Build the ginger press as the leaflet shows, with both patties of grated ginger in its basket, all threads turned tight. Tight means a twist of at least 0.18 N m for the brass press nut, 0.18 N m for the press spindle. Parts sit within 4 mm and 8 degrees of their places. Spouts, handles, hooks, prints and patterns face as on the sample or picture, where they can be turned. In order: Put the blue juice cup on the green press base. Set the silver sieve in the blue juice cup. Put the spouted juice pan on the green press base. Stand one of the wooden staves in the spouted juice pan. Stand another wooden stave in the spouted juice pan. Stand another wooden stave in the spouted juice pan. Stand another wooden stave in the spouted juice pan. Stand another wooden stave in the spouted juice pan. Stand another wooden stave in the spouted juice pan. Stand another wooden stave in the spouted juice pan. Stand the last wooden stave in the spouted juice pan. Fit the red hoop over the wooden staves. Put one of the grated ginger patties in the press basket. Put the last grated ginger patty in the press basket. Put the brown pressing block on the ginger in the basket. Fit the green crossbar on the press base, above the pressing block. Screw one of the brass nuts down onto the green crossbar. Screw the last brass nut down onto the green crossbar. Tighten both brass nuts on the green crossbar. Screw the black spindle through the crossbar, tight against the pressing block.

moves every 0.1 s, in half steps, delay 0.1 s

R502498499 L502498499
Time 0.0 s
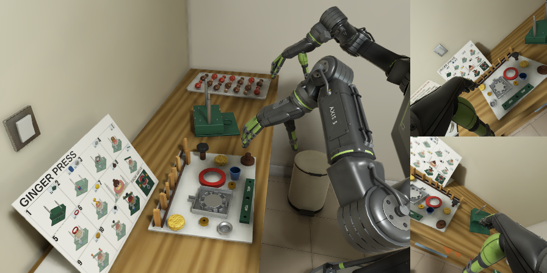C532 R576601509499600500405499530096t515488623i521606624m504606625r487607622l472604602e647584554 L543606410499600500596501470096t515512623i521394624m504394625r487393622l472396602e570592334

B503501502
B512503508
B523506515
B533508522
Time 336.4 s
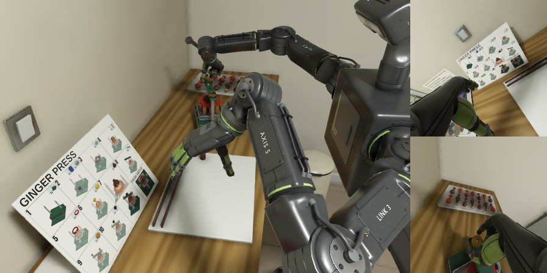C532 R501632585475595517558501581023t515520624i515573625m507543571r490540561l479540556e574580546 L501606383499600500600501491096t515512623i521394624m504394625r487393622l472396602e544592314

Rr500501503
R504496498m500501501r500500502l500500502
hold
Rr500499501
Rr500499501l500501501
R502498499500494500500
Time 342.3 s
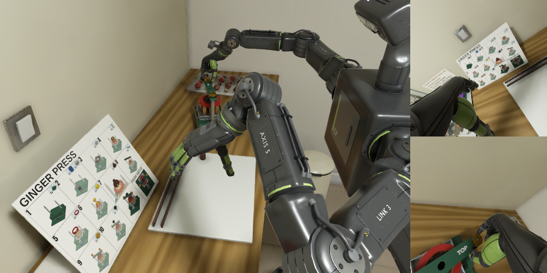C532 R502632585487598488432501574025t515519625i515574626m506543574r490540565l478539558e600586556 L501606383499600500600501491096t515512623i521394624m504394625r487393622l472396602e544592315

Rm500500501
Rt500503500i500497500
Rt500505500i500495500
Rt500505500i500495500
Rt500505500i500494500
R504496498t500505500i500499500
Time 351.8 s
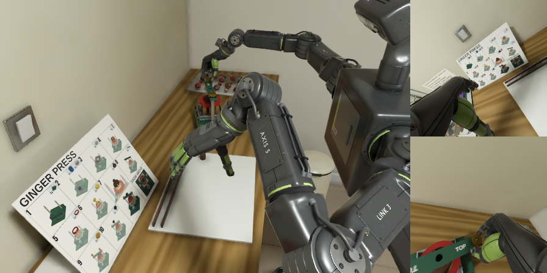C532 R502632585484596479420499560012t515529625i515569626m506543574r490540566l479539560e602588556 L501606383499600500600501491096t515512623i521394624m504394625r487393622l472396602e544592314

R504496496499514498500t501513496i503481495m500500499r500500499l500500499
R502498495500524500500t503528488i506465486m500500497r500500497l500500497e502492499
R504498494500532500500t506540478i509454475l501500497
R504496494500538500500t506539479i508456476m500500497r500500497
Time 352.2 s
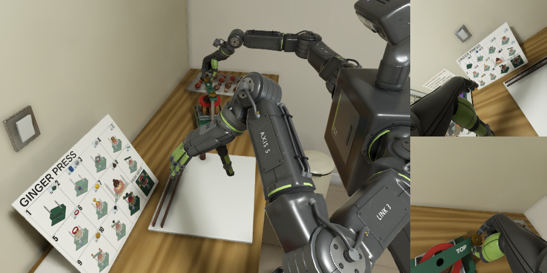C532 R502632585481596482431500572009t514532624i515568626m506543572r490540564l479539557e603587556 L501606383499600500600501491096t515512623i521394624m504394625r487393622l472396602e544592314

R504496494500542500500i509455476m500500497r500500497l501501497
R504496494500538500500m500500497
R503496496500530500500m500500497r500500497
R503496496500520500500t506537480m500500497r500501497l500500498
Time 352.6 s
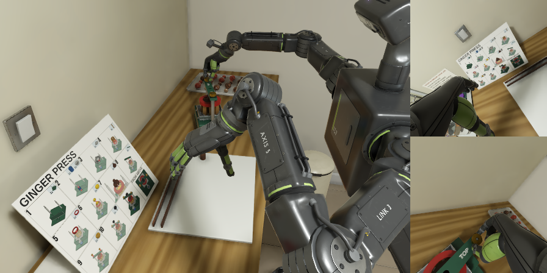C532 R502632585476596488453500588008t514533623i515568626m506543569r490540561l479540555e602586556 L501606383499600500600501491096t515512623i521394624m504394625r487393622l472396602e544592314

R503496496500510500500
Rm500500497r500501497l500500498
hold
hold
R504496498500508500500t507537480m500501498r500501499l500501499
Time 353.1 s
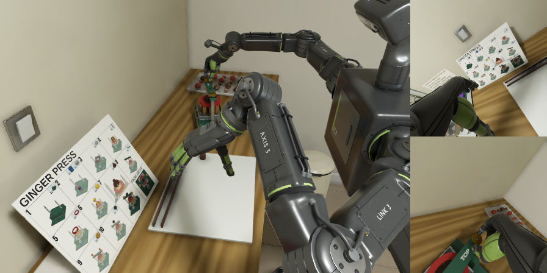C532 R502632585476596489457500590008t514533623i515568626m506543565r490541557l479540552e601586556 L501606383499600500600501491096t515512623i521394624m504394625r487393622l472396602e544592314

R504496498500516500500
R503496496500524500500
R503496496500530500500m500501499r499501499l500501499
R502496495500534500500
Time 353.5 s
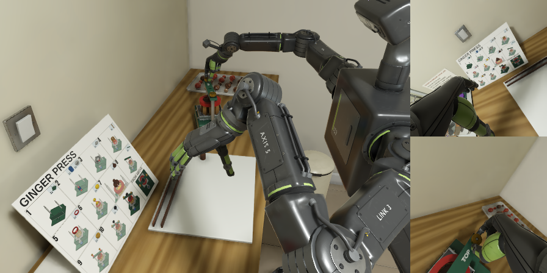C532 R502632585474596492470500595009t516533624i515568626m506544563r490542557l478541552e598585555 L501606383499600500600501491096t515512623i521394624m504394625r487393622l472396602e544592314

R502496495500534500500e471484492
R503494496499526498500
R503494496497518499500
R503496496500510500500
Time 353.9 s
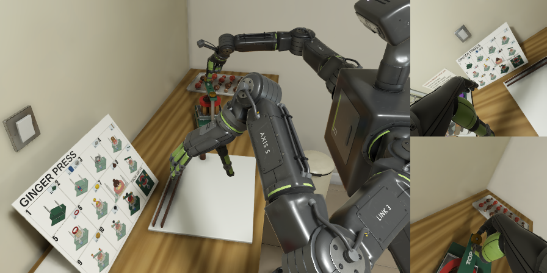C532 R502632584474596497491500600009t516533624i515568626m506545563r490543556l478542551e594583554 L501606383499600500600501491096t515512623i521394624m504394625r487393622l472396602e544592315

hold
hold
hold
R503496496498508501500
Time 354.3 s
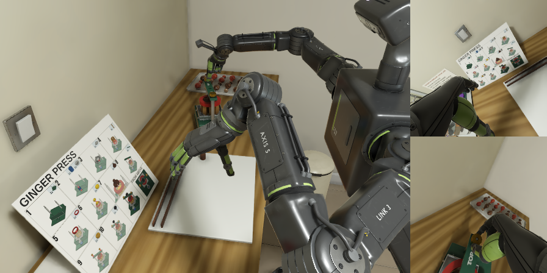C532 R502632584473596499494500600009t516533624i515568626m506545563r490543556l478542551e594583554 L501606383499600500600501491096t515512623i521394624m504394625r487393622l472396602e544592315

R503496496498518501500
R501496497500526500500
R500496496500532500500t504538480
R502496495500528500500
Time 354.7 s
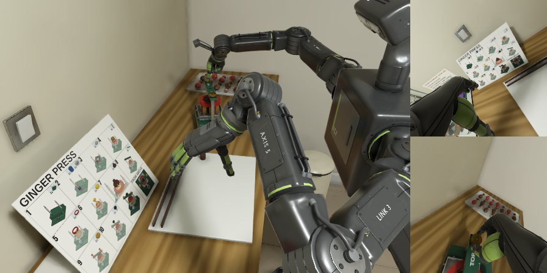C532 R501632584473596503513500599009t516533624i515568626m506545563r490543556l478542551e589581552 L501606383499600500600501491096t515512623i521394624m504394625r487393622l472396602e544592315

R503496496500520500500
R503496496499512498500
hold
hold
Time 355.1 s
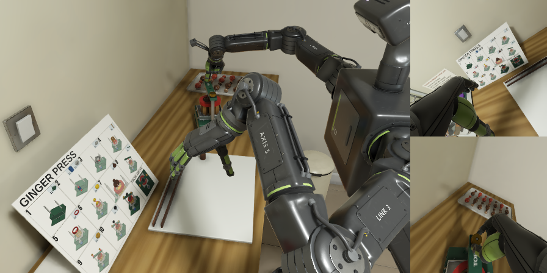C532 R501632584474596506523500597009t515533624i515568626m506545563r490543556l478542551e585581551 L501606383499600500600501491096t515512623i521394624m504394625r487393622l472396602e544592315

R503494496498510501500
R503494496500522500500
R502496495500532500500
R502494495501538502500
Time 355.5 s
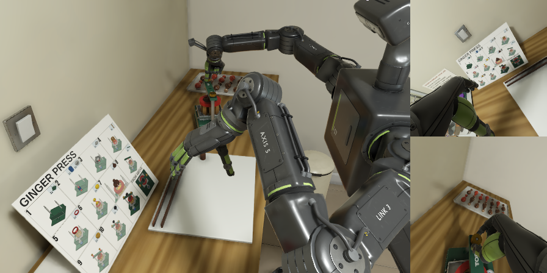C532 R501632584475596509536501593009t515533624i515568626m506545563r490543556l478542551e581580549 L501606383499600500600501491096t515512623i521394624m504394625r487393622l472396602e544592314

R502494495500534500500
R502494495500526500500
R503494496500514500500
hold
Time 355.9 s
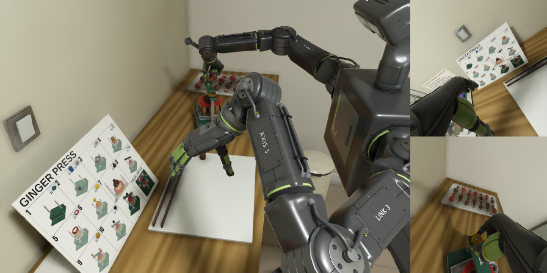C532 R501632584477596514554501584009t515533624i515568626m506545563r490543556l478542551e575580546 L501606383499600500600501491096t515512623i521394624m504394625r487393622l472396602e544592314

hold
Rt503529487i507464484
Rt501510497i502487497
Rt500499500i500501500
Rt500498500i500504500
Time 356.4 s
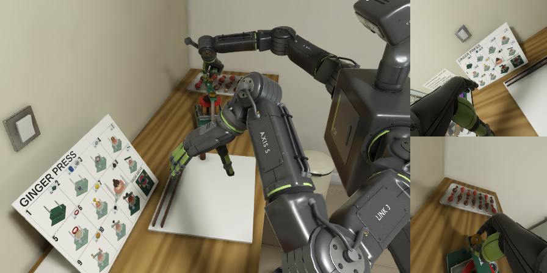C532 R501632584478596514554501584011t515531624i515569626m506545563r490543556l478542551e575580546 L501606383499600500600501491096t515512623i521394624m504394625r487393622l472396602e544592314

R502496495t500496500i500505500
Rt500488500i501509500m500499505r500500503l501498504
Rm500498507r500499504l500499503
Rt500492500i500501499m500499508r500498507l501498506
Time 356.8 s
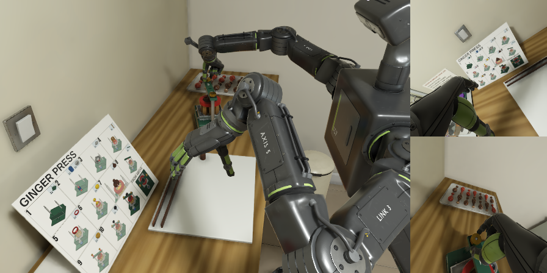C532 R501632584477596514554501584024t515522624i515578626m506544567r490542558l478540553e575580546 L501606383499600500600501491096t515512623i521394624m504394625r487393622l472396602e544592315

Rt500498500i500497499m500500506r500499504l500499503
Rm500500505r500501504l500500503
Ri500498500r500500502l500500502
Rr500500502
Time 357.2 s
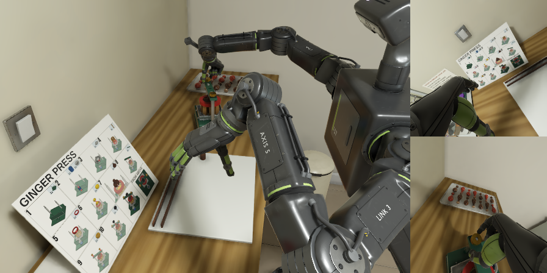C532 R501632584477596514554501584025t515520624i515574625m506543574r490541564l478540558e575580546 L501606383499600500600501491096t515512623i521394624m504394625r487393622l472396602e544592315

hold
Ri500501500r500499502l501499502
R504496498500488500500t500507499i500494499m500500499r500499501l501500501
R504496500500472500500t499500500i500500501m500500501r500499501l501500501e530496514
R506496504501448502500t500510499i501490499m500500499r500500499l500500499
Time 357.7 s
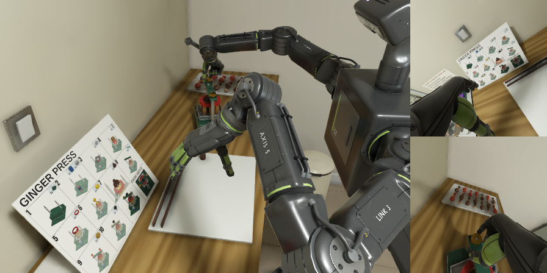C532 R501632584476597511545501589020t515523624i515572625m506543574r490540566l479539559e578579548 L501606383499600500600501491096t515512623i521394624m504394625r487393622l472396602e544592315

R505498506501426502500t500498501i500501501m500500501r500500501l500500501
R505498506501414502500
R504496504501406502500t500495501r500500501l501500501
R502496504501406502500
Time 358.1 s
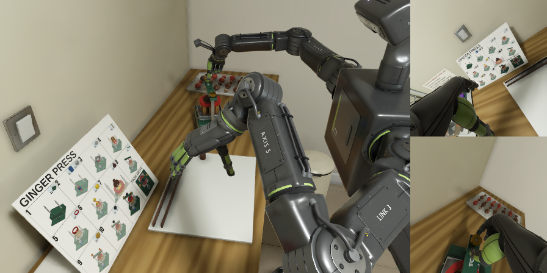C532 R502632585474596496484500599021t515522625i515573626m506543574r490540566l479539560e596585555 L502606383499600500600501491096t515512623i521394624m504394625r487393622l472396602e544592315

R501498502501412502500
R501498502501418502500
R501496502501424502500
R501496502501436502500e495496498
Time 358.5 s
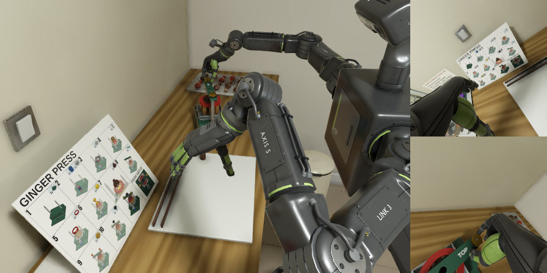C532 R502632585480596481429499570022t515521625i515573626m506543574r490540566l479539560e603589556 L501606383499600500600501491096t515512623i521394624m504394625r487393622l472396602e544592315

R501496502501454502500
R500494500503472501500
hold
R503496496501496502500
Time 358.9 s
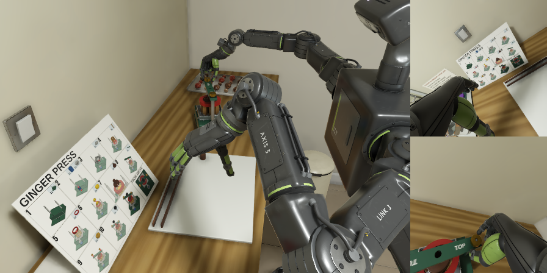C532 R502632586485596478415498552022t515521625i515573626m506543574r490540566l479539560e601588556 L501606383499600500600501491096t515512623i521394624m504394625r487393622l472396602e544592314

hold
R502498499500500500500
hold
hold
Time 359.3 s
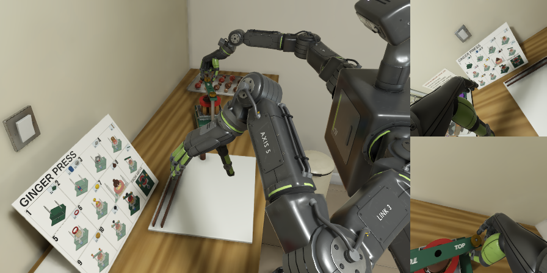C532 R502632586484596478414498552022t515521625i515573626m506543574r490540566l479539560e601588556 L501606383499600500600501491096t515512623i521394624m504394625r487393622l472396602e544592314

R503496496499500498500t500507500i500493500
R504496494
R502496495499500498500i500493500
R503496496t500505500i500498500
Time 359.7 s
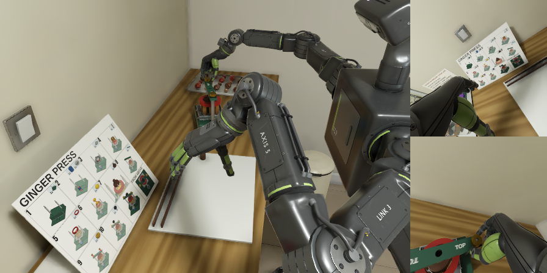C532 R502632585485596477414499552014t515527625i515569626m506543574r490540566l479539560e601587556 L501606383499600500600501491096t515512623i521394624m504394625r487393622l472396602e544592314

R504498496499500498500t500505500i500498499
hold
R503496496499508498500t500507498i501487497m500500499r500500499l500500499
R503496496500516500500t502522491i504470490m500500497r500500497l500500498
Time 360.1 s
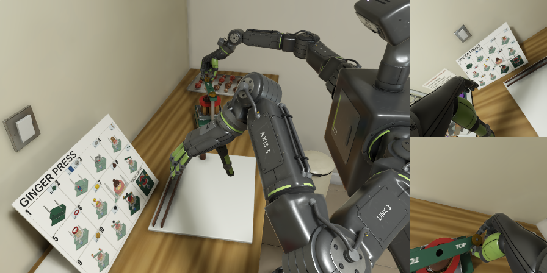C532 R502632585486596477416501554011t515530625i515569626m506543574r490540566l479539560e601587556 L501606383499600500600501491096t515512623i521394624m504394625r487393622l472396602e544592314

R504498494502526499500t505537482i508457480l500500497
R506498495502532499500t506540479i509455476m500500497r500500497l501500497
R506496495500536500500m500500497r500500497
R504496496500536500500m500500497r500500497l501501497
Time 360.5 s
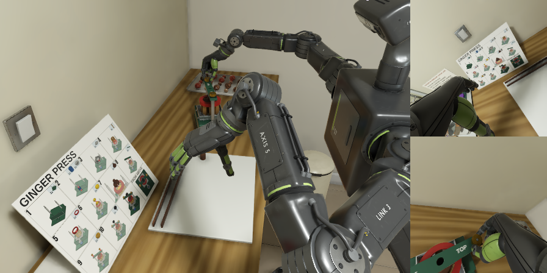C532 R502632585481596481429500571008t514532624i516568626m507543571r490540563l479539557e603588556 L501606383499600500600501491096t515512623i521394624m504394625r487393622l472396602e544592314

R504496496500530500500m500500497r500500497
R503496496500522500500t508538480i508455475m500500497r500500497l500500498
R503496496499512498500m500500497r500501497l500500498
hold
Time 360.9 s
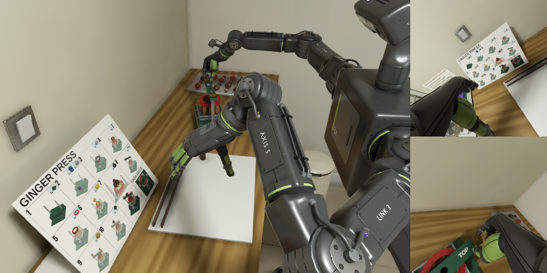C532 R502632585479596484442501582008t513533623i516568626m507543567r490540559l479540554e602587556 L501606383499600500600501491096t515512623i521394624m504394625r487393622l472396602e544592314

Rm500500497r500501498l500501498
hold
hold
R504496498500506500500t509538480m500501499r500501499l500501499
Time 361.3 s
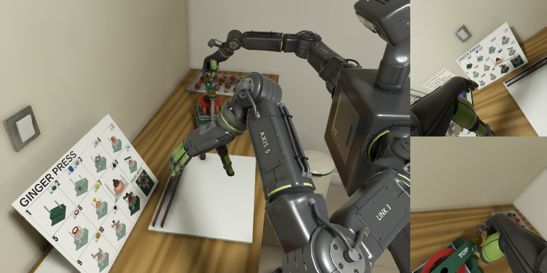C532 R502632585479596484442501582008t513533623i516568626m507543564r490541557l478541552e602587556 L501606383499600500600501491096t515512623i521394624m504394625r487393622l472396602e544592314

R503496496500512500500
R503496496502520499500
R503496496500526500500i508455476m500501499r499501499
R503494496500522500500e489486496
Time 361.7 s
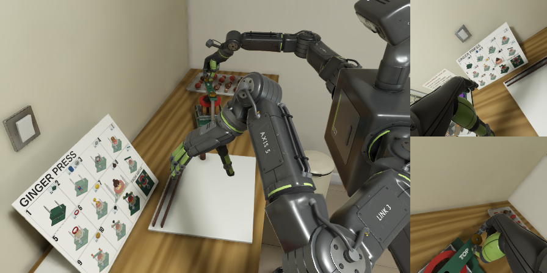C532 R502632585477596487454501589009t514532624i516568626m507545563r490542556l478541551e601587556 L501606383499600500600501491096t515512623i521394624m504394625r487393622l472396602e544592314

R503494496500516500500
hold
R503496496
hold
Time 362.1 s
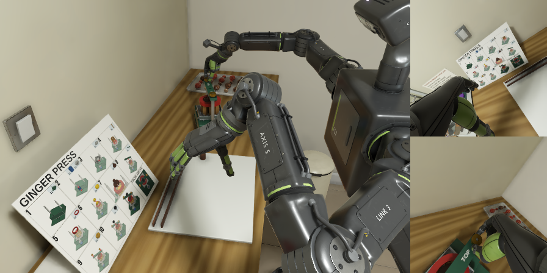C532 R502632585476596489461501592009t514532624i516568626m507545562r490543556l478541551e600585556 L501606383499600500600501491096t515512623i521394624m504394625r487393622l472396602e544592315

hold
R503496496500510500500
R502496495500522500500
R504496494502532499500
R504496494502536499500
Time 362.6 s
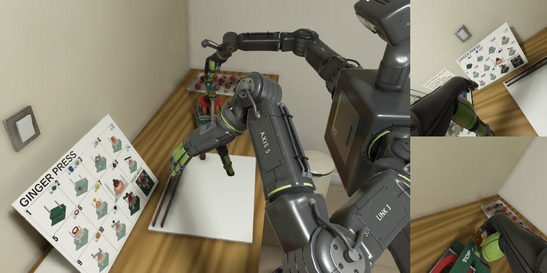C532 R501632585475596493474500597009t513533624i516568626m507545562r490543556l478541551e598584555 L501606383499600500600501491096t515512623i521394624m504394625r487393622l472396602e544592315

R504496496500534500500t510538480i509455476
R504496496500526500500
R504496496499514498500
R505496497499506498500t511538480i509456477
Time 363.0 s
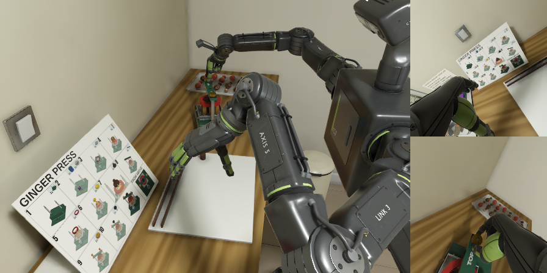C532 R501632584474597498492500600009t513533623i515568626m507545562r490543556l478541551e594583554 L501606383499600500600501491096t515512623i521394624m504394625r487393622l472396602e544592314

hold
hold
R504496496500510500500
R504496496500522500500
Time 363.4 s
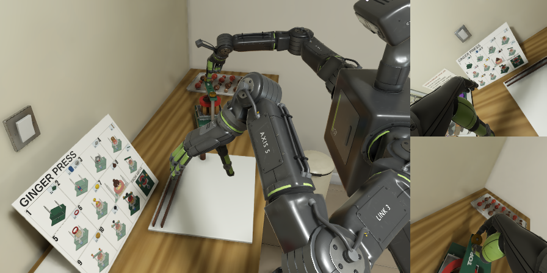C532 R501632584474596498495500600009t514533624i515568626m507545562r490543556l478541551e593583554 L501606383499600500600501491096t515512623i521394624m504394625r487393622l472396602e544592314

R502496495500532500500
R504496494500538500500
R504496494500536500500
R504496496499528498500
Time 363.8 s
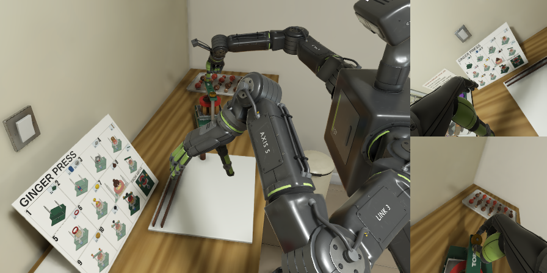C532 R501632584474596505519500598009t512533623i515568626m507545562r490543556l478541551e587581552 L501606383499600500600501491096t515512623i521394624m504394625r487393622l472396602e544592314

R504496496499516498500
Rt514538480
hold
hold
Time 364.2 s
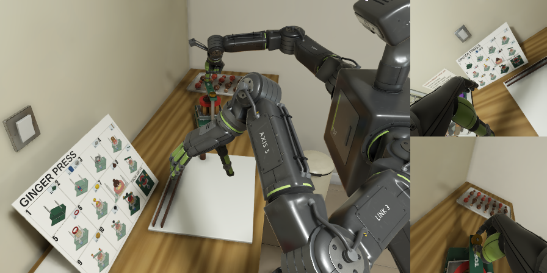C532 R501632584474596506525500597009t511533623i516568626m507545562r490543556l478541551e584580551 L501606383499600500600501491096t515512623i521394624m504394625r487393622l472396602e544592314

R504496496500510500500
R504496496500516500500e479490490
R504496494500518500500t515538479
R500494496500516500500
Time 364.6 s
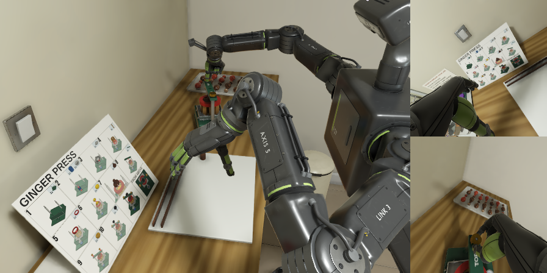C532 R502632584475597508533500594008t516533624i515567625m507545562r490543556l478541551e582579550 L502606383499600500600501491096t515512623i521394624m504394625r487393622l472396602e544592314

R495494498500510500500
Rt502529483i506473484
Rt498528484
Rt491488505i498512506m500498512r501498510l501498508
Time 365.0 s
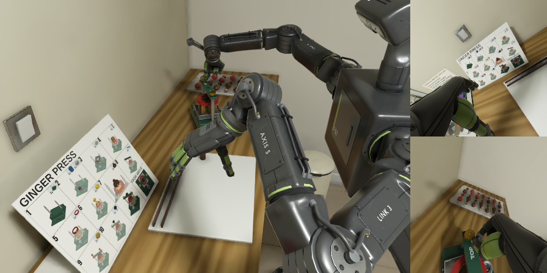C532 R501631583476597509537500593000t525546619i518546620m507545562r490543556l478541551e580579548 L501606383499600500600501492096t515512623i521394624m504394625r487393622l472396602e544592315

Ri498510506
Ri498508505
Ri499501502
Ri500496500l500500501
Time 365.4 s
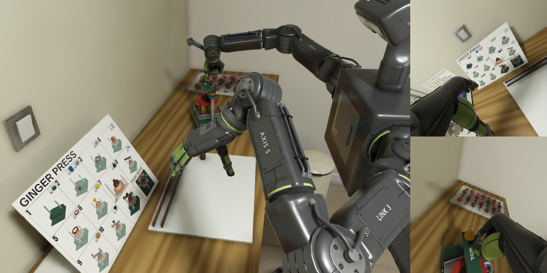C532 R501632584476597509537500593001t516533624i516556626m507543574r491540566l479539559e580579549 L501606383499600500600501491096t515512623i521394624m504394625r487393622l472396602e544592315

Rt499506499i501493498
R504494498t502523492i504478490m500500498r499500498l500500499
R504490498t504537482i507467479m500500497r499500497l500500497
Rt506537479i508467476m500500497l501500497
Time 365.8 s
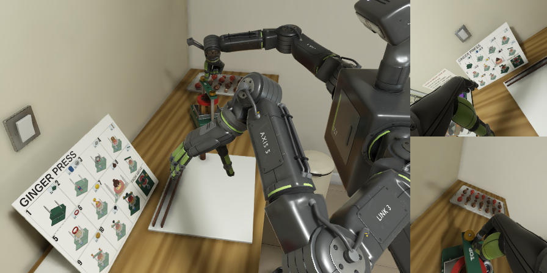C532 R501631584476597509537500593000t515540623i518548624m507543573r490540564l479539558e580579549 L501606383499600500600501491096t515512623i521394624m504394625r487393622l472396602e544592315

Rt504528485i505474483m500500497r500500497l501501497
Rt502498502i500504502m500500503r500500503l500500503
R501494497t502485502i498517503r500500502l500500502
R503484496t502476502i498528503
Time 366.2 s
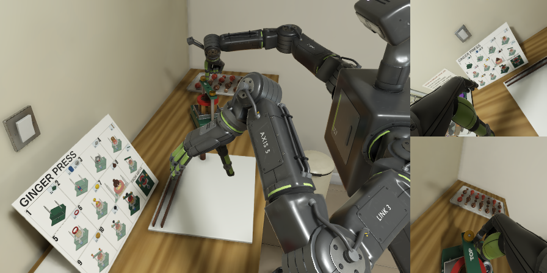C532 R501631584476597509537500593000t514538624i517552625m507543573r490540565l479539559e580579549 L501606383499600500600501491096t515512623i521394624m504394625r487393622l472396602e544592315

R503474496t501480501i498525501r500500501l500500501
R504468498
R503464492500492500500i499504499
R503468479501480497500t500499500
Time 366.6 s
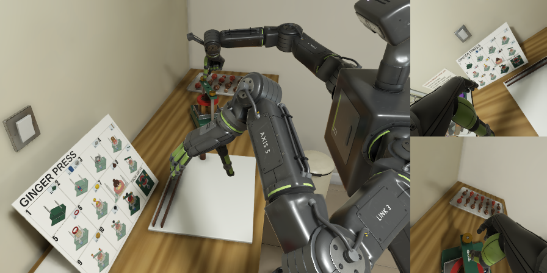C532 R501625583476597509535500594026t515518625i515576626m507543574r490540566l478539559e581577549 L501606383499600500600501491096t515512623i521394624m504394625r487393622l472396602e544592315

R504476464500468496500i500498500
R504484451499452494500t500501500
R507488443500442496500i500499500
R510494436498436496500i500499500e556512518
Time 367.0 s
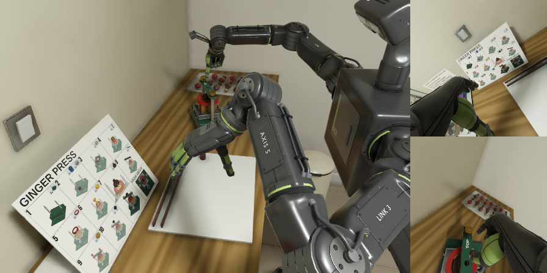C532 R502621573478598501502499600025t515519625i515575626m507543574r490540566l478539559e590578552 L501606383499600500600501491096t515512623i521394624m504394625r487393622l472396602e544592315

R512496436496434497500
R510502436497434499500t500501500
R511504438497434504500
R512506440496434504500
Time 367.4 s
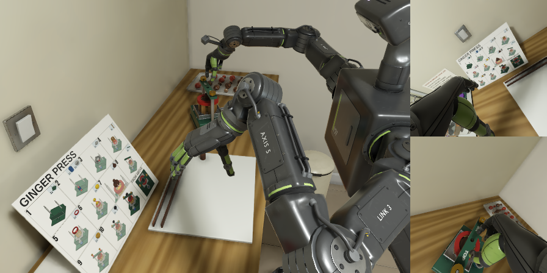C532 R504622559481598489453500588024t515519625i515574626m507543574r490540566l478539559e602584556 L501606383499600500600501491096t515512623i521394624m504394625r487393622l472396602e544592315

R512508444496438504500
R510508450496446506500
R508508462498458505500
R506510477500474504500
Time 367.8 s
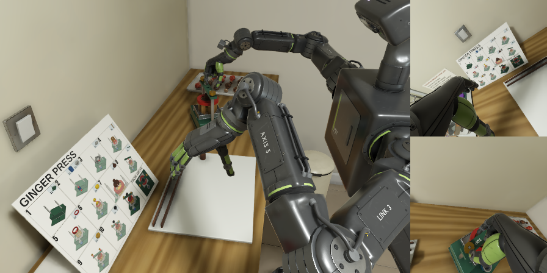C532 R507624549484597480422499562024t515520625i515574626m507543574r490540566l478539559e609589557 L501606383499600500600501491096t515512623i521394624m504394625r487393622l472396602e544592315

R504508487499488503500
R504504494498496501500
hold
hold
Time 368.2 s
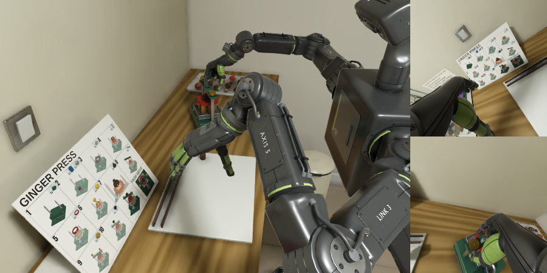C532 R507626547484596479418499558024t515520625i515574626m507543574r490540566l478539559e610590557 L501606383499600500600501491096t515512623i521394624m504394625r487393622l472396602e544592315

R504502498
R504508498
R504518498499500498500
R504522498
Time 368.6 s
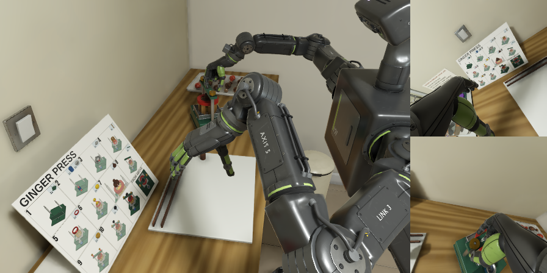C532 R507628547484596478418500558024t515520625i515574626m507543574r490540566l478539559e611591557 L501606383499600500600501491096t515512623i521394624m504394625r487393622l472396602e544592315

R504518498
R504512498500498500500
R504506498
hold
